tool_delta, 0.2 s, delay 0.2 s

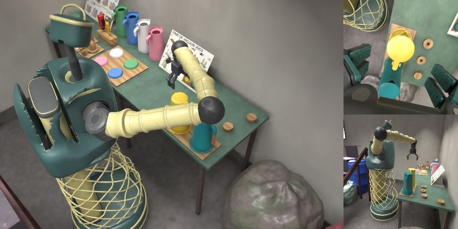R 25 1272 1374, 0 100 0, 75 0 66, 112. Base. Camera 1665, -1 75 66, 100 1 0

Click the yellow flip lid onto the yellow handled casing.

done
